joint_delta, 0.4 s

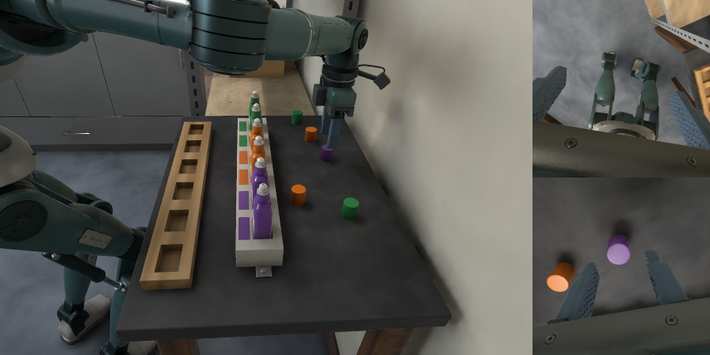R joints 68 81 -79 80 -91 80 -130, 405 -559 63, -1 0 -100, -78 -63 0, 51. L joints 151 25 -120 87 -38 97 -130, 399 124 439, 0 0 -100, 0 -100 0, 110. Torso joints 372. Base. Camera -197 -791 420, 67 44 -60, 56 -83 3

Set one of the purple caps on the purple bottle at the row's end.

R493491497492495487499500 B500500500
